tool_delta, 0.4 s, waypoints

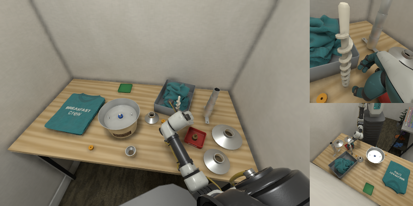R 153 654 496, -21 90 39, 89 0 46, 43, tips 15 18 124, 24 76 125, 6 76 125, -10 40 66, -21 39 60. Base. Head -23 46. Camera 751, 0 72 70, 100 0 0

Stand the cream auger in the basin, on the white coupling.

R500501564500500500501t500501500i500500500m500499500r500500500l500500500 B500500500 E500500
